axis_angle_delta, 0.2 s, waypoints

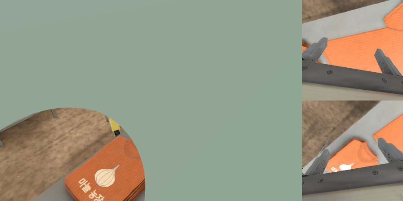R 441 -148 288, 0 0 -100, 0 100 0, 110. L 377 146 260, 0 0 -100, 0 100 0, 110. Base. Camera 1271 -229 750, -78 28 -56, 39 92 -8

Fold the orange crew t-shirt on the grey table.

right position: 0.0 0.0 0.0; rotation: 0.59 -0.81 -0.03 0.1
left position: 0.0 0.0 0.0; rotation: 1.00 0.04 -0.04 0.1
base: 0.0 0.0 6.8
